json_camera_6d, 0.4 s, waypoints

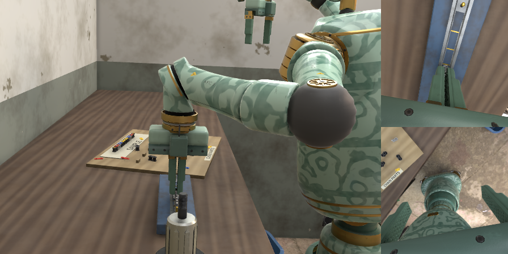R 210 -271 1317, -4 97 23, 59 -16 79, 110. L -28 119 832, -5 97 24, 100 4 6, 3. Camera 1205, 5 -97 -23
{"right": {"position": [0.210, -0.271, 1.317], "rotation": [-0.806, -0.172, 0.566, 0.590, -0.162, 0.791], "gripper": 0.110}, "left": {"position": [-0.028, 0.119, 0.832], "rotation": [-0.053, -0.240, 0.969, 0.997, 0.036, 0.063], "gripper": 0.003}}

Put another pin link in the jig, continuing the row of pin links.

{"right": {"position": [0.210, -0.271, 1.316], "rotation": [-0.806, -0.172, 0.567, 0.591, -0.162, 0.790], "gripper": 0.110}, "left": {"position": [-0.027, 0.121, 0.830], "rotation": [-0.053, -0.241, 0.969, 0.997, 0.037, 0.064], "gripper": 0.000}}
